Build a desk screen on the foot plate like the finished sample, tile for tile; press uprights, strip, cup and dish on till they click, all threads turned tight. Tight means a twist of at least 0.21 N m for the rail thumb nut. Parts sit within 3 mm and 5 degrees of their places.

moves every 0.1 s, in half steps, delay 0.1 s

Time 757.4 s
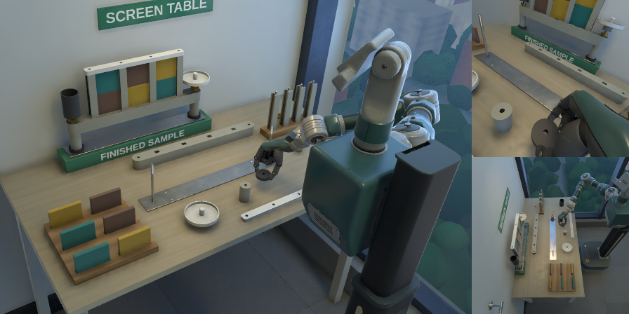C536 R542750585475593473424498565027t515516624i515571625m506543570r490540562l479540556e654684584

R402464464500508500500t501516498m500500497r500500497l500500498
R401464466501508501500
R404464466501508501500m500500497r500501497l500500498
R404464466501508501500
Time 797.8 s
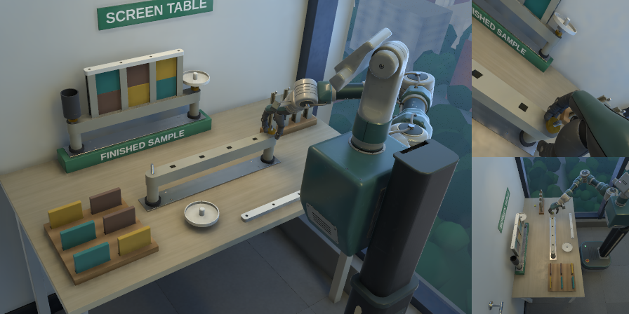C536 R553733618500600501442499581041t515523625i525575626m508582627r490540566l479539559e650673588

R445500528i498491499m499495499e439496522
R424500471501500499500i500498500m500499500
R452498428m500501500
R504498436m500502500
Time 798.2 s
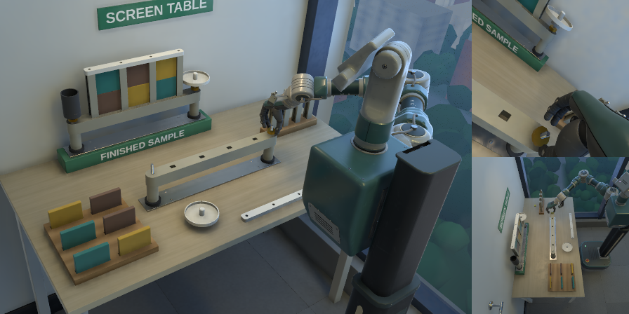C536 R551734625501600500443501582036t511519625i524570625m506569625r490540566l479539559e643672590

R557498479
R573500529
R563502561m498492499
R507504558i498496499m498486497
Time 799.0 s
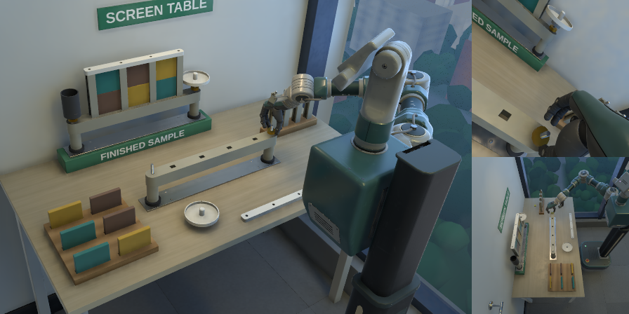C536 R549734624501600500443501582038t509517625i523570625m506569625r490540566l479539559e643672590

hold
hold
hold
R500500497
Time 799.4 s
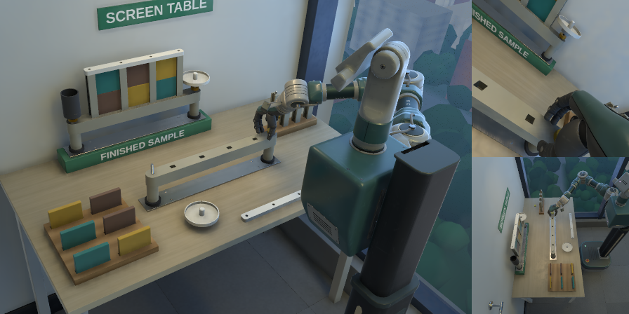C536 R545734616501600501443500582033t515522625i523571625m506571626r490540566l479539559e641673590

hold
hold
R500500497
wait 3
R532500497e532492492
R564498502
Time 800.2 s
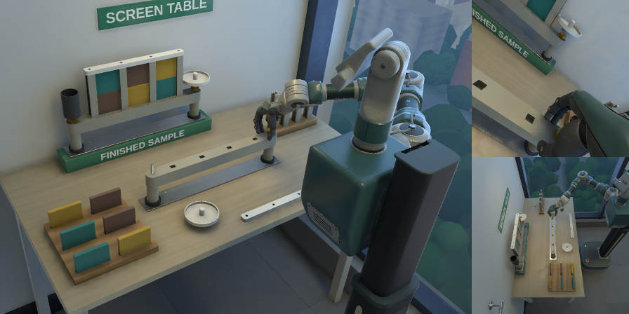C536 R545734616501600500443500582033t515523625i523571625m506571626r490540566l479539559e641673590

R573496529
R559502560m498491498
R505504556i499494499m498485496
R442502525i499491499m500496499
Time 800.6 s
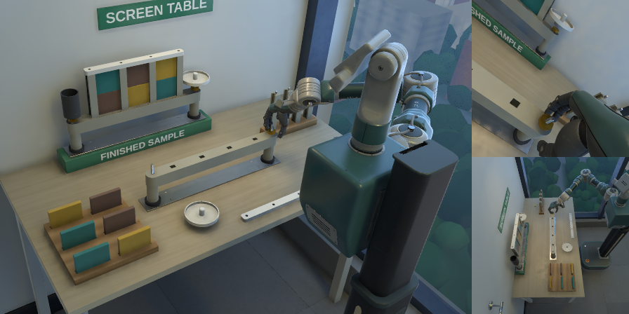C536 R554734620500600501442499581041t515523625i526579626m507578627r490540566l479539559e651672587

R422498469i500498500
R450498430m501502501
R506498437i500501500
R556498478m500501500
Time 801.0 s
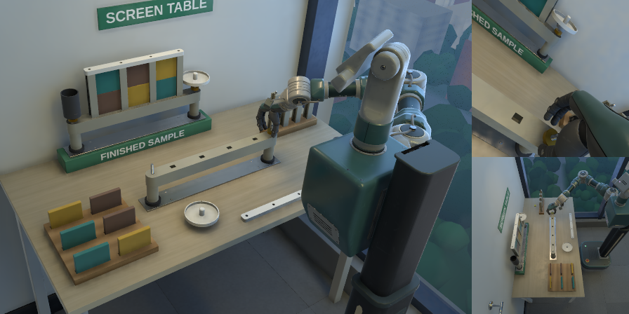C536 R548734621501600500443501582036t512519625i524570625m506570625r490540566l479539559e642672590

R572498528
R561502561m498492498e542494484
R507504558m497486497e487496505
R444502525i498492499m499496499e439496522
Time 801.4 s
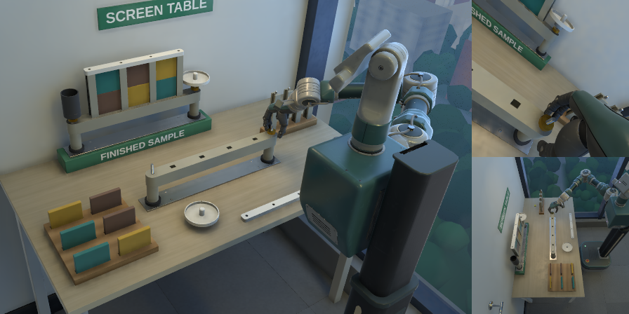C536 R556734622500600501442500582038t515523625i526577626m507574626r490540566l479539559e651672587

R424500471i499498500
R450498430m501501501
R506496437
R556498478
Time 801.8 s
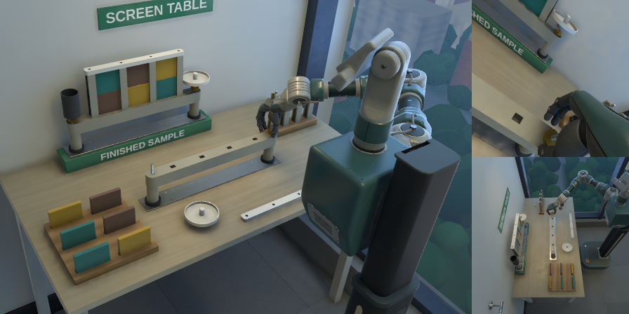C536 R546734619501600500443500582035t514521625i523570625m506570625r490540566l479539559e642672590

R573498529
R561502561m498493498
R507504558m497486497
R446500526i499492499m499496499
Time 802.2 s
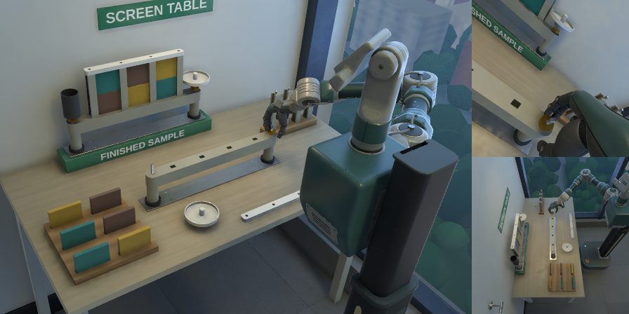C536 R556734622500600501442500582038t515523625i525577626m507574626r490540566l479539559e651672587

R425498472i500499500m499500500
R452500428m500501500
R504498436m500501500
R556498478
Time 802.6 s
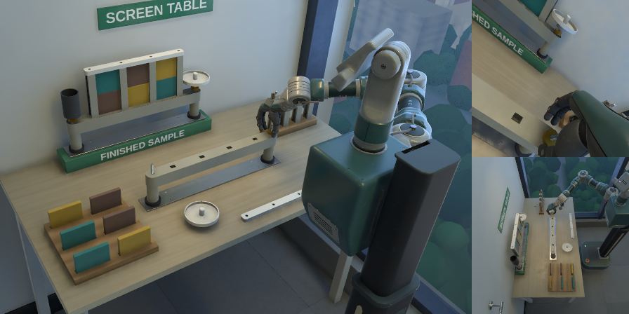C536 R546734619501600500443500582035t514520625i524570626m506570625r490540566l479539559e642672590

R573498529e567492477
R563502561e542492484
R508504559m497486497e487498505
R449502532i498492499e440504521
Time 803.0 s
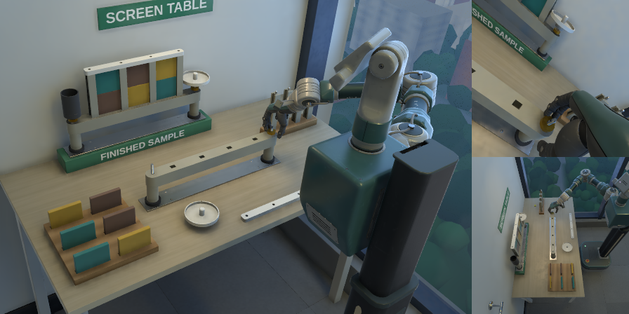C536 R555734621500600501442500581038t515523625i526577626m507575626r490540566l479539559e651671587

R430498490i500498499m500499500e440502521
R459498462m501501501e469498510
R493496466t509506500i500501500
R517496491t509507499
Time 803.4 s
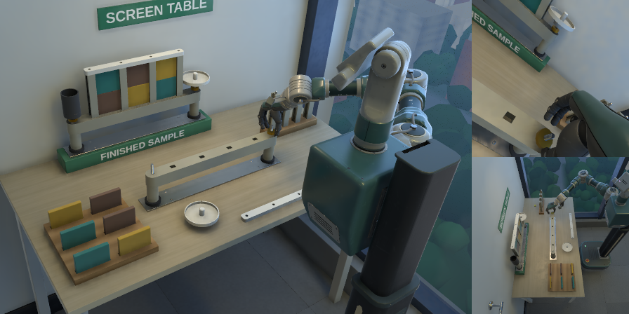C536 R548735623501600500443501582038t509517625i524570625m506570625r490540566l479539559e643672590

R523500502t502503500
R513500501t499500500
hold
hold
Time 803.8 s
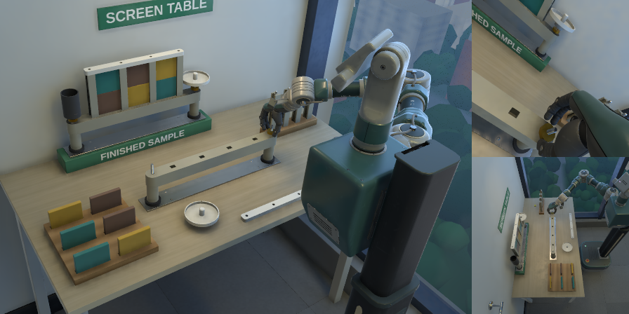C536 R550734622501600500443500582032t516523624i524571625m507571626r490540566l479539559e645671589

Rt500503500i500497500m500497500
Rt500505500i500495500m500494500
R500500497i500495500
Rt500499500i500495500m500494500
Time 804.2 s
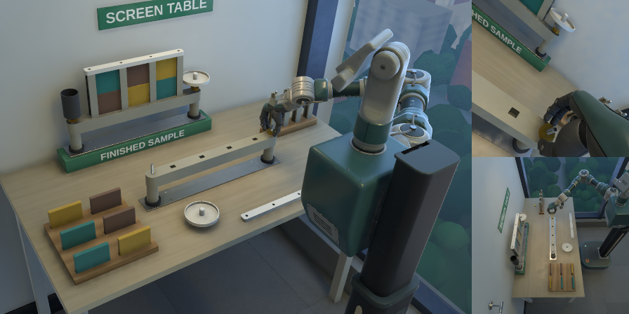C536 R550734622501600500443500582027t515525625i524568625m507567626r490540566l479539559e645671589

Ri500495500m500499500
Ri500495500
Ri500495500
Rt500506499i499497499m500496498
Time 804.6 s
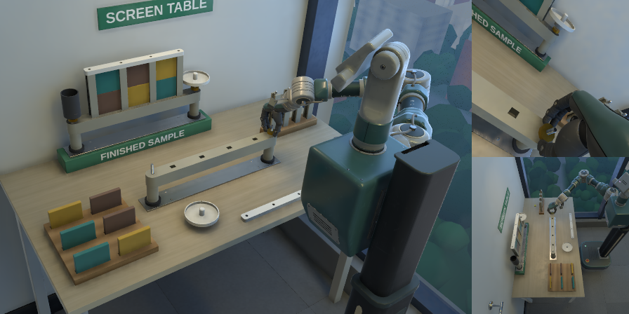C536 R550734622501600500443500582025t515523625i524563626m507565626r490540566l479539559e645671589

Rt501517496i499493497m499491496r500501498l500500498
Rt501517496m499491497r500500497l501500497
R500498497500502500500t502519495i499491497m499490497r500500497
R500498497500512500500t502521494i498490497m500489496r500500497l501501497
R499498499501522501500t502523493m500488495r500500497
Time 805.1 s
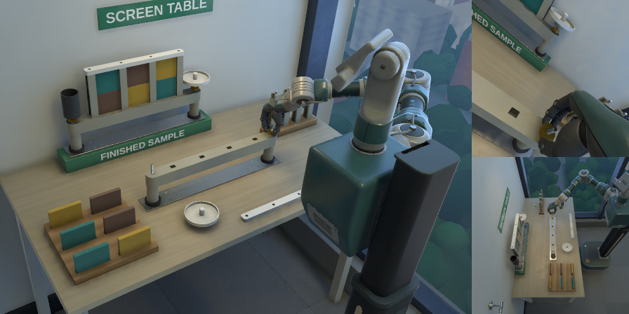C536 R550734622501600500444500583021t515526624i524561625m506564625r490540563l479539556e645672589

R497498497501526501500t503524492i498489496m500487494r500500497l500500498
R497498497500528500500t504528490i498488495m499485493r500500497l500500498
R499498499500528500500t506531489i497487495m499484493l500500498
R499498499501528499500t508532488i497487495m498483492r500501497l500501498
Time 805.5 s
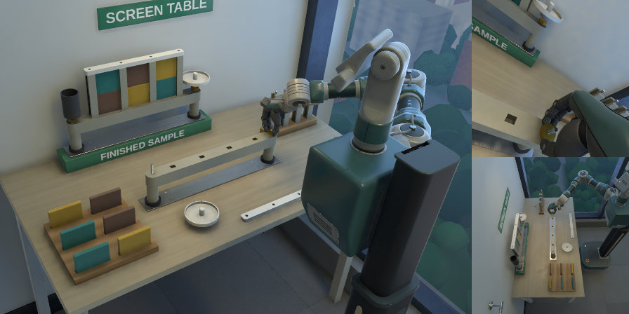C536 R550734622500600500458500591020t512527624i525560625m507564625r490540560l479540554e642672590

R499498499501528499500m499483492
R499498499500528500500t510532487l500501499
R500498500500528500500
R499498499500528500500t511532487r499501499l500501499
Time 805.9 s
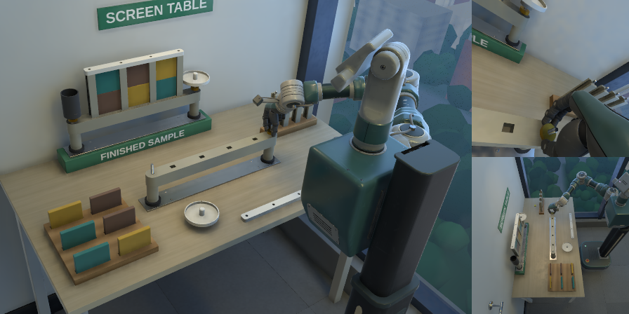C536 R550734622500600500479500598019t510527624i525559624m507564625r490541557l479541552e638673591

R499498499500528500500
R500498500500526500500t512532487i496487495m498482492r500501499
R500498500500520500500
R501498499501516499500t514532487r500502499
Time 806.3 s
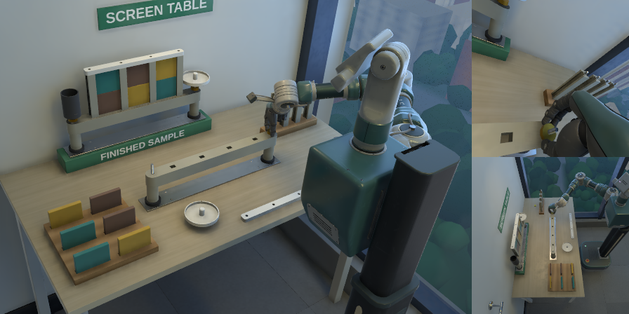C536 R550734622500600500496500600019t510527624i525559624m506564625r490542556l478542551e633673592

R501498499501512499500
R501498499500510500500
R500498500500510500500
R500498500500510500500
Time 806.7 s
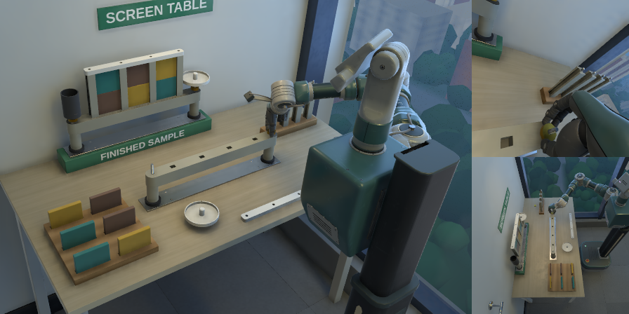C536 R550734622501600501504499600019t511527624i524560625m504564625r490543556l478542551e631673592

R501498499500512500500
R501498499500512500500
R501498499500512500500t514532487i497485494m501483492
R501498499500512500500
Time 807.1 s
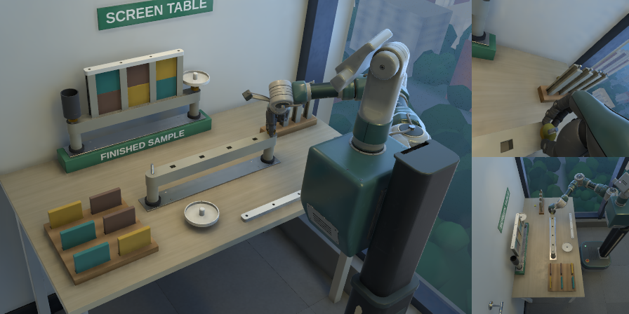C536 R550734622500600501512499599019t511527624i524560625m505564625r490543556l478542551e629673593

R501498499500510500500
R500498497500510500500t515533487
R500498497501512499500
R499498499501512499500
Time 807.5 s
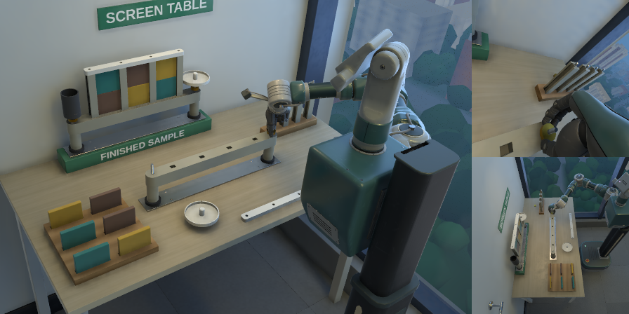C536 R550734622500600501518499598020t511527624i524560625m507564625r490543556l478542551e628674593

R499500499500510500500t517533486
R500498497500510500500
R500498497500512500500
R499500499500514500500
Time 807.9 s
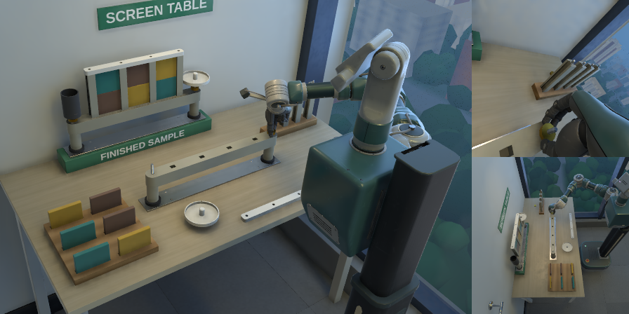C536 R551734622501600501525499597020t512527624i524561625m507563625r490543556l478542551e626674593

R497500500500518500500
R497498500500524500500
R497498500500528500500t517534486
R497500500500530500500
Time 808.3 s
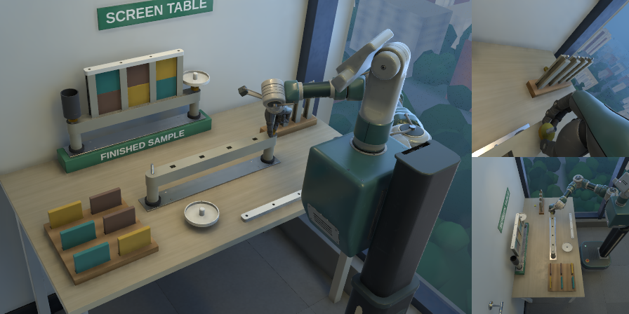C536 R551734622501600500537499593020t512526624i524561625m507562625r490543556l478542551e623674593

R500500497500524500500
R501498490500514500500t496520492i498484494m499481492
R497496486500508500500t490508498i499488496m499486495
R495496487500508500500
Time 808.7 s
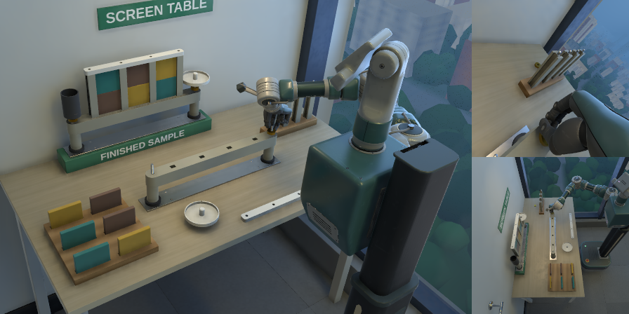C536 R551735624500600501550499587000t530551615i522554623m507557623r490543556l478542551e620675593

R495498487500506500500t490511496i497486495m498485494
Rt490512494i497485494m499483492
Ri497484494
R498498496500500500500t491513494m495482492
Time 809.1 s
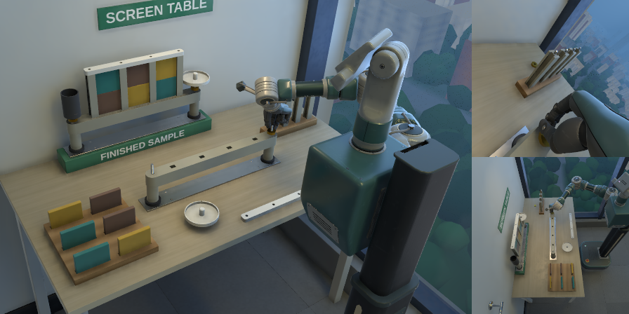C536 R551734624501600502554498584000t529551617i522554625m510557625r490543556l478542551e619675593

R498498496m495483492
Rt491514493i499484493m495484492
Rt492515492i499484493m496484492
Rt491516492
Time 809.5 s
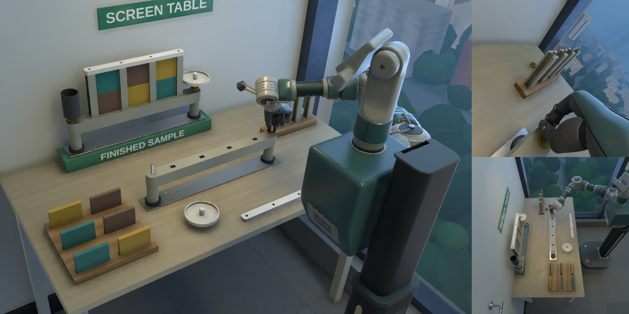C536 R552734625501600502555498584000t530550618i524553625m509553625r490543556l478542551e619675593

Rt492515492i494485493m496485492
Rt491503498i495493497m500496496r500499502l500499501
R495496487t489482504i496511501m501510500r500499505l501499503
Rt490471505i499519502m500518500r500497509l501498508
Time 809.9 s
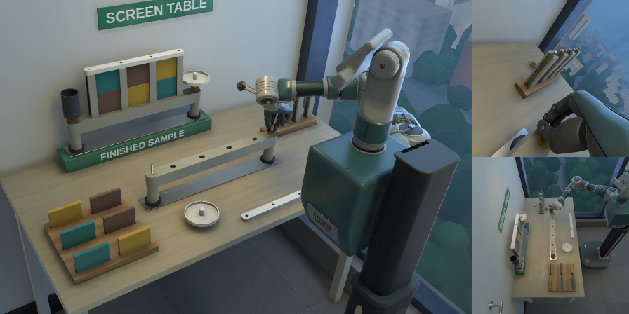C536 R552734624501600502555498584000t530548618i525553625m507554625r490543557l478541551e619675593

R497496492500494500500t491483505i500508501m500504500
R501502493499478499500t489481504i500506500m500504500
R503504494499464499500t486481503i499506499m499505500r500500502l500500502
R503502497500460500500t485482501i500509499m500509500
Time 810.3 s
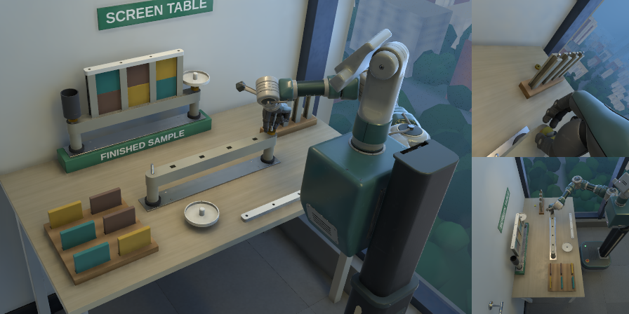C536 R550733623500600502546498589023t523527623i524566626m507564625r490540565l479539559e620675593

R503502497500458500500t486487500r500500501
R500500497500458500500t498499500
R500500497500458500500t504505500
R498498496500458500500t506507500
